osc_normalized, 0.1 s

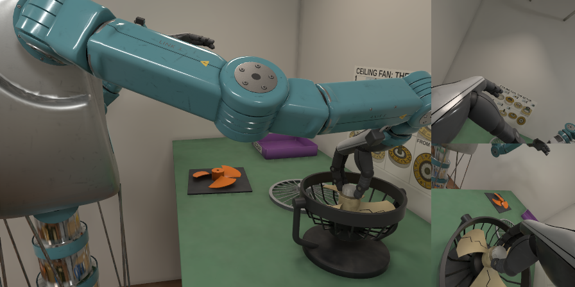R 510 -441 149, 1 0 -100, 21 98 0, 25, tips 17 27 124, 24 66 125, 7 67 125. L 460 97 431, 10 -96 -26, -98 -5 -19, 96, tips 15 12 123, 21 -106 124, 4 -106 125. Base. Camera -30 -788 431, 51 81 -30, 84 -54 -2

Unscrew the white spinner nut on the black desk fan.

[0.005, -0.001, 0.001, 0.000, -0.001, -0.223, 0.43, -0.005, -0.007, 0.002, 0.000, 0.008, 0.000, 0.000, 0.007, 0.001, 0.000, 0.000, 0.000, 0.000, 0.000, 0.000, -1.00, 0.000, 0.000, 0.000, 0.000, 0.000, 0.000, 0.000, 0.000, 0.000, 0.000, 0.000, 0.000]
